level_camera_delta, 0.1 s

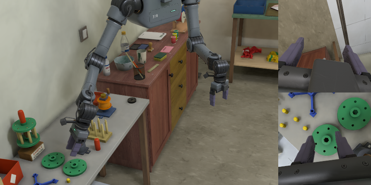R -385 981 1222, -45 86 -24, -48 -1 88, 49. L 381 995 1613, 0 100 0, -80 0 -60, 94. Base. Camera 1092, -3 49 87, 100 7 0

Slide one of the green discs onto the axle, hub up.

R501541499499502501500 L500500500500500500500 B500500500
